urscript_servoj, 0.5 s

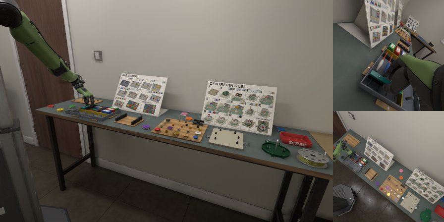R joints 27 32 40 -96 129, 379 -535 42, 1 0 -100, -87 -49 -1, 22, tips 15 29 125, 24 65 126, 6 65 126, -10 40 62. Torso joints 845. Base. Camera -996 -173 455, 73 -60 -32, -63 -78 3
servoj([0.4715, 0.5514, 0.6992, -1.6716, 2.2445])
rq_move(198)
set_thumb([0.015, 0.029, 0.125])
set_index([0.024, 0.065, 0.126])
set_middle([0.006, 0.065, 0.126])
set_ring([-0.010, 0.040, 0.062])
set_torso([0.845])
set_base([0.000, 0.000, 0.0000])

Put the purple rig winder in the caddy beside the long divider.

servoj([0.4001, 0.5997, 0.8702, -1.7339, 2.1484])
rq_move(187)
set_thumb([0.015, 0.025, 0.125])
set_index([0.023, 0.069, 0.126])
set_middle([0.006, 0.068, 0.126])
set_ring([-0.010, 0.040, 0.065])
set_base([0.000, 0.000, 0.0004])
